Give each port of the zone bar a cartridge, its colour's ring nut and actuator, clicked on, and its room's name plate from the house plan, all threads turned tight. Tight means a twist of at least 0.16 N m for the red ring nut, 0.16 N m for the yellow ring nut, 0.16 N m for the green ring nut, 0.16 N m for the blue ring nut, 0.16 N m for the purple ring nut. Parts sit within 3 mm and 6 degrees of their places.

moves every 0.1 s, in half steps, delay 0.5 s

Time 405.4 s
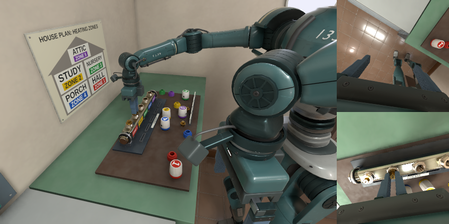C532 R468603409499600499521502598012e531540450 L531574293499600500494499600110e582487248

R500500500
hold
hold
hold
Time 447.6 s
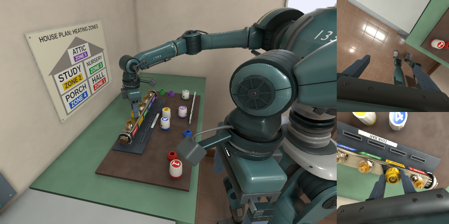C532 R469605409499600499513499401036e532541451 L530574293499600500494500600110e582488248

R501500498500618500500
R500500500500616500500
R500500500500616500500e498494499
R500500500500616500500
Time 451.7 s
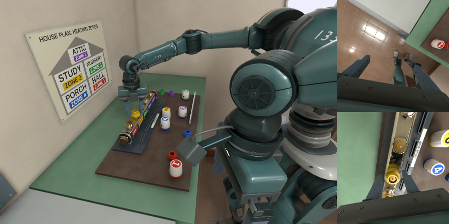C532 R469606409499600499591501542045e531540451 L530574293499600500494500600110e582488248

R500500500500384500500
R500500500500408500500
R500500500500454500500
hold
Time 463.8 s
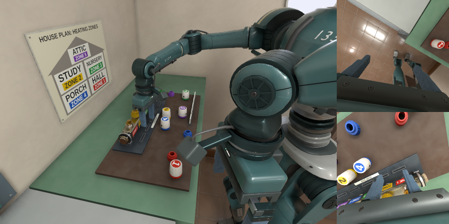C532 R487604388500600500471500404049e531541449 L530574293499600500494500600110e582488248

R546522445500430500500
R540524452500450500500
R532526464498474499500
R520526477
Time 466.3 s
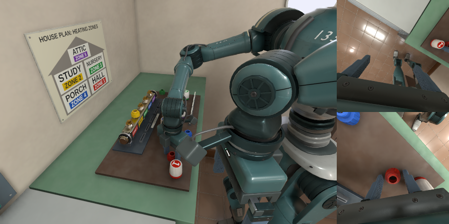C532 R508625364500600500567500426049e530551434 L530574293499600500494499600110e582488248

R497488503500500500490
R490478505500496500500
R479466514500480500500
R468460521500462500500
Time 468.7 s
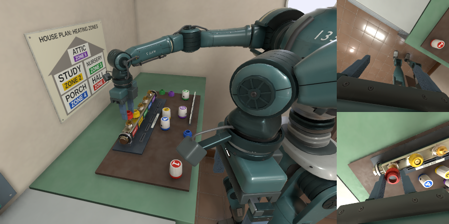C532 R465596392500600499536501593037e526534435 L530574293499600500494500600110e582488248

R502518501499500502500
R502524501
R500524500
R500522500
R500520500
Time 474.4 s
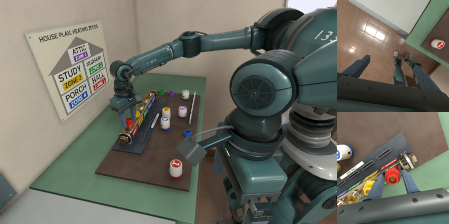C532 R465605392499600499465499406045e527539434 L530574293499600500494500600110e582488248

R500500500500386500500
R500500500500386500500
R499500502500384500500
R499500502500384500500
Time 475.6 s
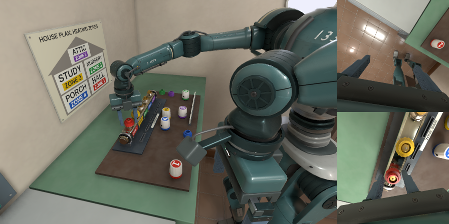C532 R465605392499600499585501553045e527539435 L530574293499600500494499600110e582488248

R500500500500392500500
R500500500500430500500
R500500500502472501500
hold
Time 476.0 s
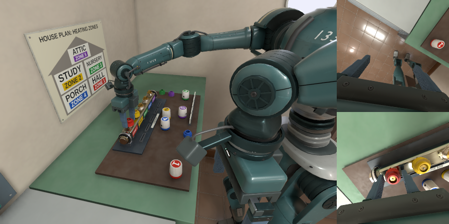C532 R465605392499600499517501599045e527539435 L530574293499600500494499600110e582488248

hold
R500500500500500500460
R500500500500500500460
R500500500500500500460
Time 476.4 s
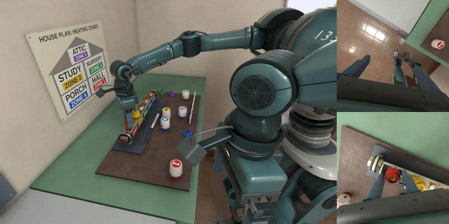C532 R465605392499600499457501590045e527539435 L530574293499600500494500600110e582488248

hold
R500500500500526500500
R500500500500570500500
R500500500498604499500
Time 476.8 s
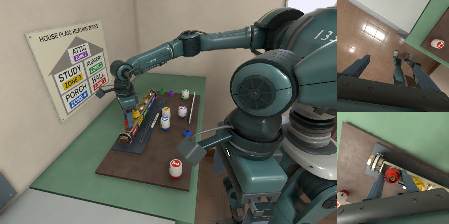C532 R465605392499600499456500590037e527539434 L530574293499600500494500600110e582488248

R500500500498614499500
R500500500500614500500
R501500498500616500500
R501500498498618499500
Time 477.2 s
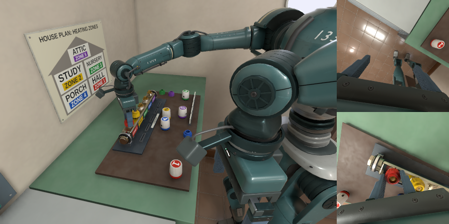C532 R465605392499600500468500595036e527539434 L530574293499600500494500600110e582488248

R501500498500616500500
R501500498500616500500
R501500498499616502500
R501500498499616502500
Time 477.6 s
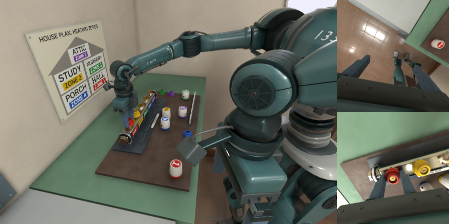C532 R465605392499600500547501588036e527539434 L530574293499600500494500600110e582488248

R501500498500616500500e500494500
R501500498500616500500
R501500498499616502500
R501500498499616502500
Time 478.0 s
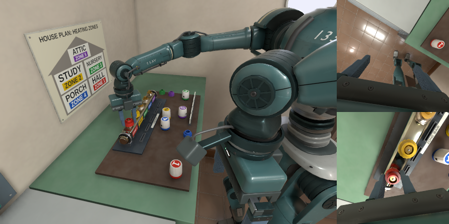C532 R465605392500600500597501524036e527539434 L530574293499600500494500600110e582488248

R499500497500616500500
R499500497500616500500
R499500497500618500500
R499500497500616500500
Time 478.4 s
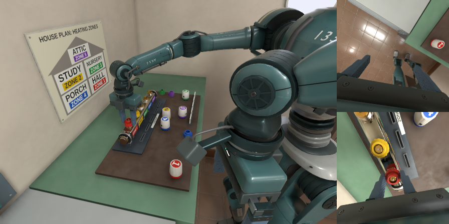C532 R465605392500600499583500444036e527539434 L530574293499600500494500600110e582488248

R499500497500616500500
R499500497500616500500
R499500497500616500500
R499500497500616500500
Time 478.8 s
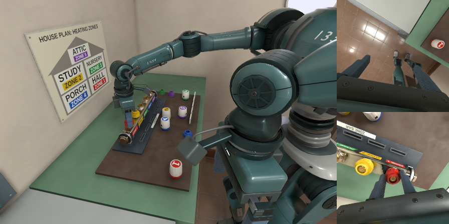C532 R465605392499600499514499401036e527539434 L530574294499600500494500600110e582488248

R498500499500616500500
R498500499501618498500
R498500499501616498500
R498500499500616500500
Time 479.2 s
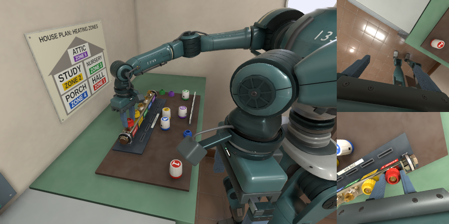C532 R465605392499600499436498423036e527539435 L530574294499600500494500600110e582488248

R498500499500616500500
R498500499500592500500
R498500499500548500500
hold
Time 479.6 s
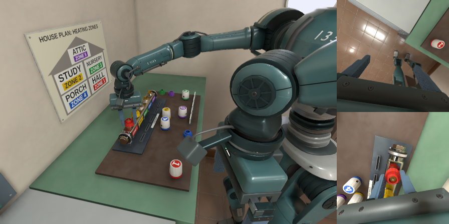C532 R465605392499600499400499496036e527540434 L530574293499600500494500600110e582488248

hold
R500500500498500499510
R500500500498500499509
hold
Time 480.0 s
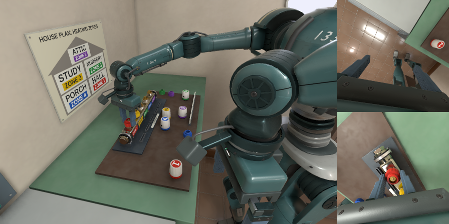C532 R465605392499600500421500561036e527540434 L530574293499600500494500600110e582488248

hold
R500500500500492500500
R500500500500454500500
R500500500500412500500
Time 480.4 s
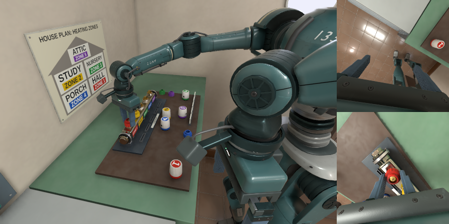C532 R465605392500600499423500563042e527540434 L530574293499600500494500600110e582488248

R500500500499388502500
R500500500499382502500
R500500500502382501500
R500500500502384501500
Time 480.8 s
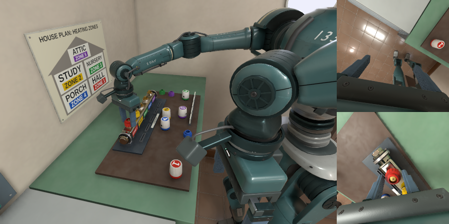C532 R465605392500600499419500559045e527540434 L530574293499600500494500600110e582488248

R500500500500384500500
R499500502500384500500
R500500500500386500500
R500500500500384500500
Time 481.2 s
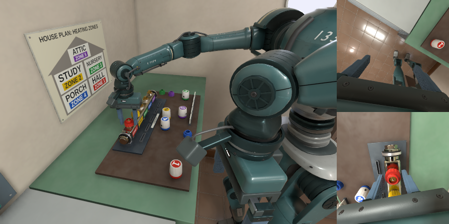C532 R465605392499600499401499484045e527540434 L530574293499600500494500600110e582488248

R501500498500384500500
R500500500500384500500
R500500500500382500500
R500500500500382500500
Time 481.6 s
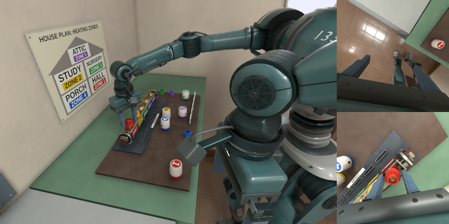C532 R465605392499600499445499417045e527540434 L530574293499600500494500600110e582488248

R500500500500384500500
R500500500500386500500
R499500502500386500500
R499500502500384500500
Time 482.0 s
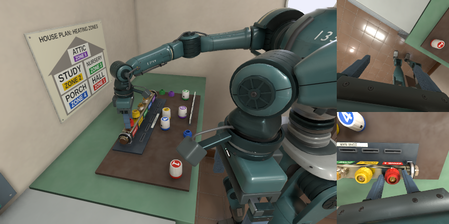C532 R465605392499600499525500403045e527539434 L530574293499600500494500600110e582488248

R500500500500384500500
R500500500500384500500
R500500500500384500500
R500500500500384500500
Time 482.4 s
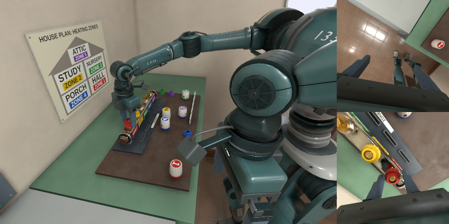C532 R465605392499600499588501453045e527539434 L530574293499600500494500600110e582488248

R500500500500384500500
R500500500500384500500
R500500500500384500500
R500500500500384500500
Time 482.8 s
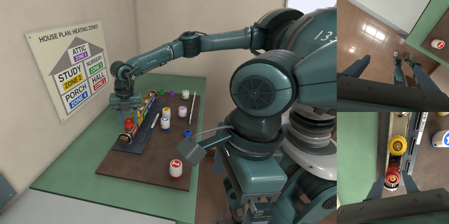C532 R465605392499600499594501534045e527539435 L530574293499600500494499600110e582488248

R498500499500384500500
R498500499500392500500
R500500500502428501500
hold
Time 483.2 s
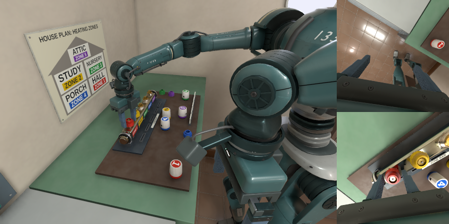C532 R465605392499600499538501593045e527539435 L530574293499600500494499600110e582488248

R500500500500496500500
hold
hold
hold
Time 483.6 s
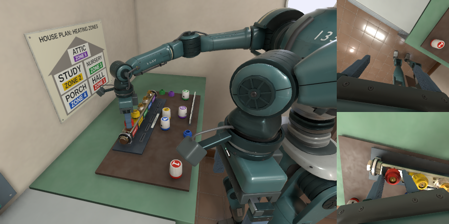C532 R465605392499600499461501592045e527539434 L530574293499600500494499600110e582488248

hold
R500500500500500500460
R500500500500500500460
R500500500500500500460
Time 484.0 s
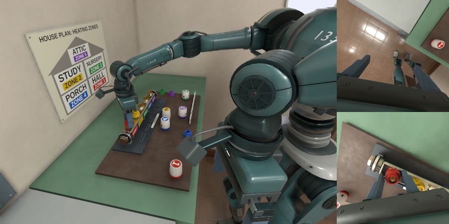C532 R465605392499600499457500590045e527539434 L530574293499600500494500600110e582488248

hold
R500500500500526500500
R500500500500570500500
R500500500500602500500
R502500501500614500500
R502500501500614500500
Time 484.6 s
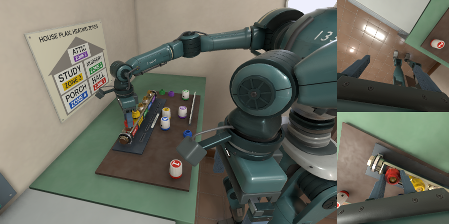C532 R465605392499600499457501590036e527539434 L530574293499600500494500600110e582488248

R502500501500616500500
R503500499500616500500
R503500499500616500500
R503500499500616500500e497494497
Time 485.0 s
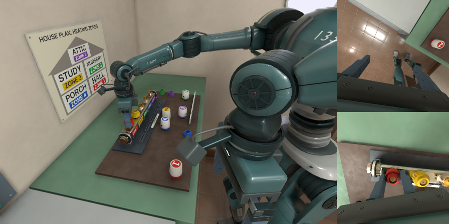C532 R465606392499600499507501600036e527539434 L530574293499600500494500600110e582488248

R501500498500616500500
R501500498500618500500
R501500498500616500500
R501500496498618499500
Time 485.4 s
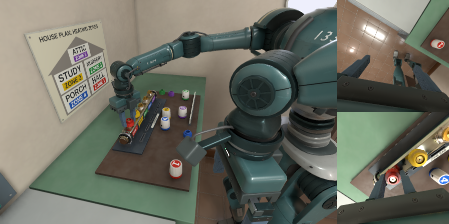C532 R465606392499600499579501561036e527540435 L530574293499600500494500600110e582488248

R501500496498616499500
R501500496500616500500
R499500497500614500500
R499500497500614500500
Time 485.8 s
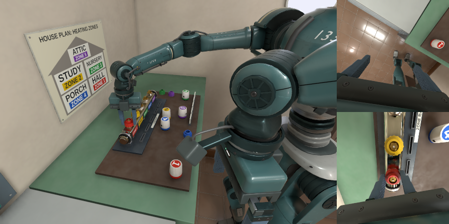C532 R465606392499600500598501482036e527539434 L530574293499600500494500600110e582488248

R499500497500616500500
R499500497500616500500
R499500497500616500500
R499500497500618500500
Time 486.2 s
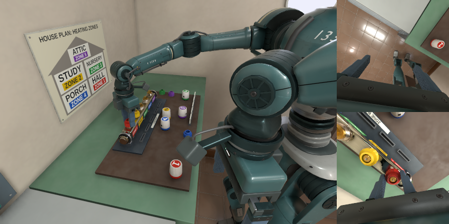C532 R465606392499600499553500415036e527539434 L530574294499600500494500600110e582488248

R499500497500618500500
R498500499500616500500
R498500499500614500500
R498500499500614500500
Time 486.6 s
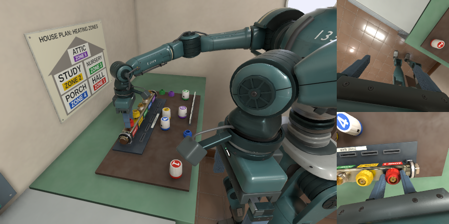C532 R465606392500600499473499404036e527539434 L530574293499600500494500600110e582488248

R498500499500616500500
R498500499500618500500
R498500499500616500500
R500500500500590500500
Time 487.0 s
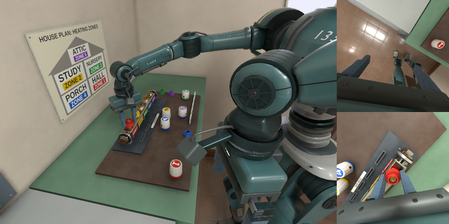C532 R465606392500600499410499456036e527540434 L530574293499600500494500600110e582488248

R500500500500546500500
R500500500500514500500
hold
hold
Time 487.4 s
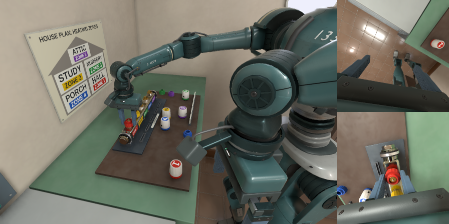C532 R465606392499600499407500537036e527540434 L530574293499600500494500600110e582488248

R500500500500500500510
R500500500500500500509
hold
hold
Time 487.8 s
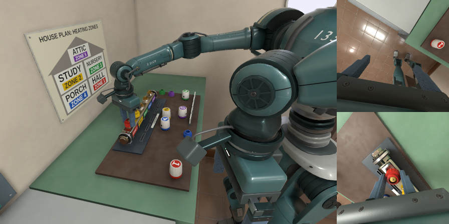C532 R465606392499600499423500563036e527540434 L530574293499600500494500600110e582488248

R500500500500476500500
R500500500500432500500
R500500500500400500500
R500500500500390500500
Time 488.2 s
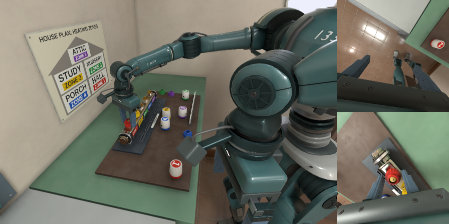C532 R465606392499600499423500564045e527540434 L530574293499600500494499600110e582488248

R500500500500388500500
R500500500500386500500
R500500500500386500500
R500500500499386502500
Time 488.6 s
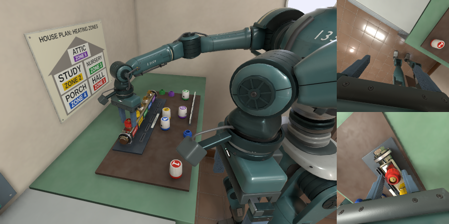C532 R465606392499600499407500537045e527540434 L530574293499600500494500600110e582488248

R500500500499386502500
R502500501500388500500
R502500501502388501500
R500500500500388500500
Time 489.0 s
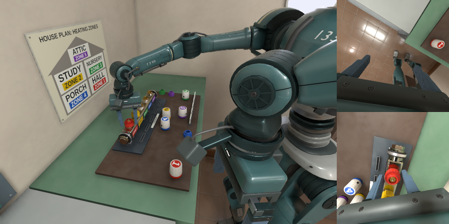C532 R465606392500600499409499459045e527540434 L530574293499600500494500600110e582488248

R500500500500388500500
R500500500500388500500
R500500500500388500500
R500498500500388500500
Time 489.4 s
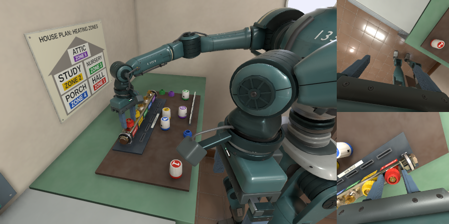C532 R465606392500600499468499405045e527540434 L530574293499600500494500600110e582488248

R500498500500388500500
R499500502500388500500
R499500502500388500500
R500500500500388500500
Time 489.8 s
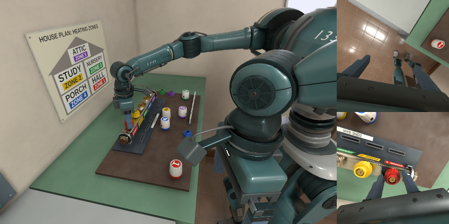C532 R465606392499600499547500411045e527540434 L530574293499600500494499600110e582488248

R500500500500388500500
R500500500500388500500
R500500500500412500500
R500500500500452500500
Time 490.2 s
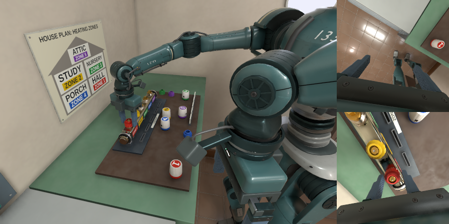C532 R465606392499600499596501473045e527539434 L530574293499600500494499600110e582488248

hold
hold
hold
R500500500500502500460
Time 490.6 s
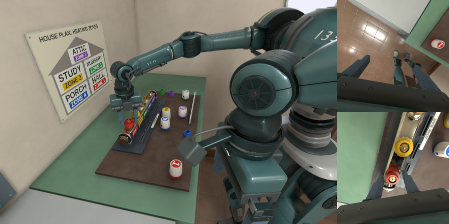C532 R465606392499600499587501550045e527539435 L530574293499600500494499600110e582488248

R500500500500500500460
R500500500500500500460
R500500500501500498463
hold
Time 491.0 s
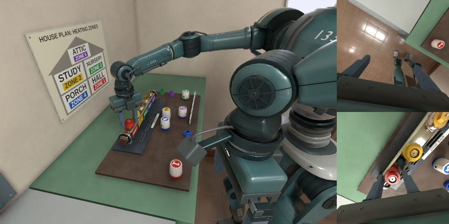C532 R465606392499600499580501560045e527539435 L530574293499600500494499600110e582488248

R500500500500500500500
R500500500500526500500
R500500500500570500500
R500500500500602500500
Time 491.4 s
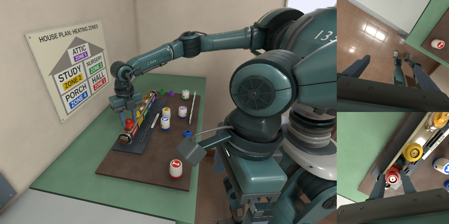C532 R465606392499600499580501559036e527539434 L530574293499600500494500600110e582488248

R500500500500614500500
R502500501500616500500
R502500501500616500500
R503500499500616500500e498494499
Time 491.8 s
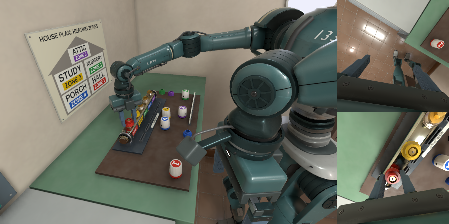C532 R465606392499600499591501540036e527539434 L530574293499600500494500600110e582488248

R503500499500616500500
R501500498500614500500
R501500498500616500500
R501500498500616500500
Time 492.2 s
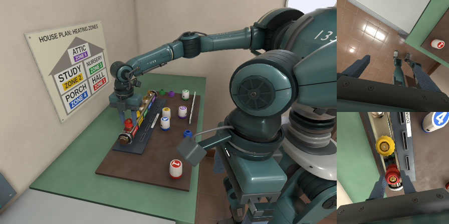C532 R465606392499600499592501461036e527540434 L530574293499600500494499600110e582488248

R501500498500616500500
R501500498500616500500
R501500498500618500500
R501500498500618500500
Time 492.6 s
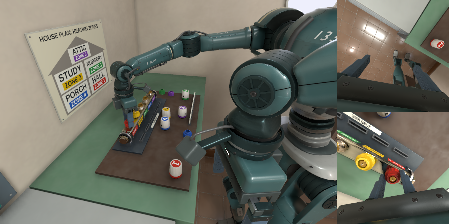C532 R465606392499600499533500406036e527539434 L530574293499600500494500600110e582488248

R501500498500616500500
R501500498500602500500
R501500498500584500500
R501500498500564500500
